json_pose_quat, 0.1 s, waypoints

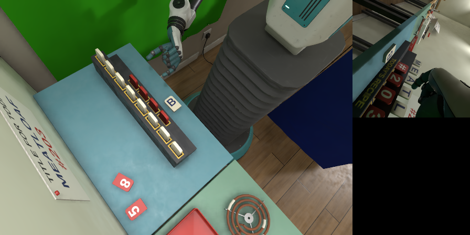R 358 -226 110, 96 0 -28, 0 100 -1, 50, tips 15 2 125, 14 91 125, 6 44 74, -10 40 66, -22 39 60. Base. Camera 653 120 738, -32 -22 -92, -76 64 11
{"arm": {"position": [0.358, -0.226, 0.110], "rotation": [0.599, -0.002, 0.800, -0.003], "gripper": 0.050, "thumb": [0.015, 0.002, 0.125], "index": [0.014, 0.091, 0.125], "middle": [0.006, 0.044, 0.074], "ring": [-0.010, 0.040, 0.066], "little": [-0.022, 0.039, 0.060]}, "base": [0.000, 0.000, 0.000]}

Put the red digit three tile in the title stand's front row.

{"arm": {"position": [0.337, -0.212, 0.125], "rotation": [0.596, 0.005, 0.803, 0.001], "gripper": 0.051, "thumb": [0.015, 0.001, 0.125], "index": [0.015, 0.092, 0.125], "middle": [0.006, 0.044, 0.073], "little": [-0.021, 0.039, 0.060]}, "base": [0.000, -0.001, 0.000]}
